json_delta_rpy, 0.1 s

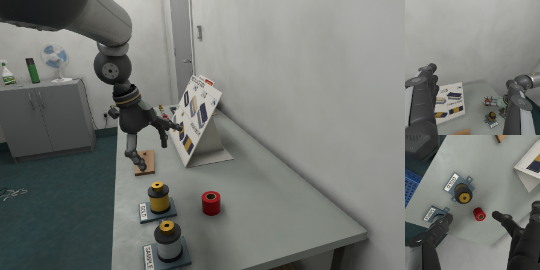R 460 -342 183, 25 -7 -96, 94 25 23, 75, tips 0 -47 145, 23 103 129, 0 45 146, -23 103 129. L 516 -42 613, 59 -79 -15, -80 -60 2, 126, tips 0 76 145, 23 -74 147, 0 -74 147, -23 -74 147. Base. Camera 131 -853 476, 65 65 -39, 69 -72 -5

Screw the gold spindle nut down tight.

{"done": true}
